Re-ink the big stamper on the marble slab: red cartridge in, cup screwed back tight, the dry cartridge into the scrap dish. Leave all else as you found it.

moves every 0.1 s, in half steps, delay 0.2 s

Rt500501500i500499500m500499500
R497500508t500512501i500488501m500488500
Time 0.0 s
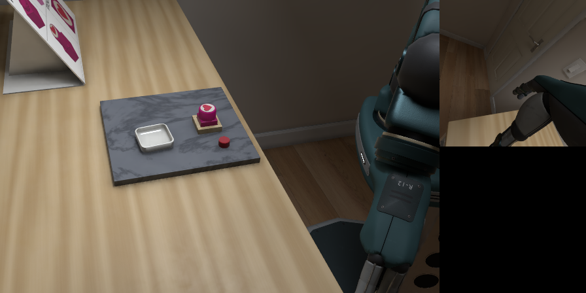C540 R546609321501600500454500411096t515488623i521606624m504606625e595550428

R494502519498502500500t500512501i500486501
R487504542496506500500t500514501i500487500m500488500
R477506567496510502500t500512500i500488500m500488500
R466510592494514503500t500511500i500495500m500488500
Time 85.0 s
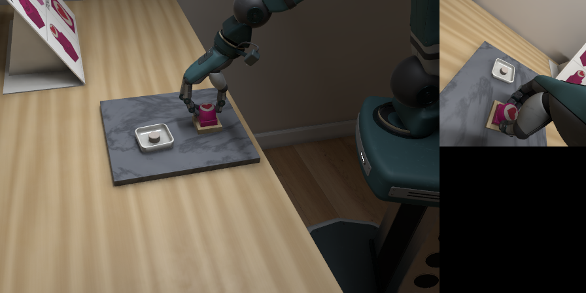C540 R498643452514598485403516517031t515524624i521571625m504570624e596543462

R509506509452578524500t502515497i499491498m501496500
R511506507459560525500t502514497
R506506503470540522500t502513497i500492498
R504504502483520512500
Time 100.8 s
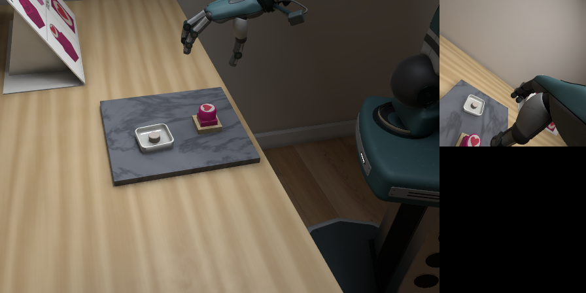C540 R499610452471596498404471495080t515499624i521595626m504594625e626542463

hold
hold
hold
hold
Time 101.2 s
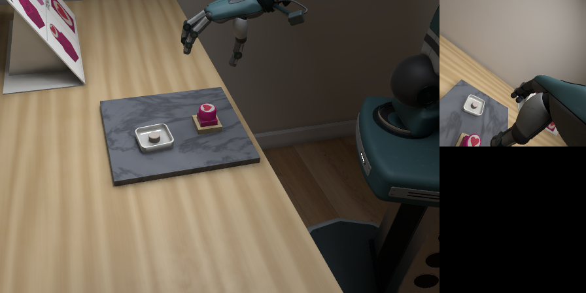C540 R499610452471596498404471495080t515499624i521595626m504594625e626542463

done
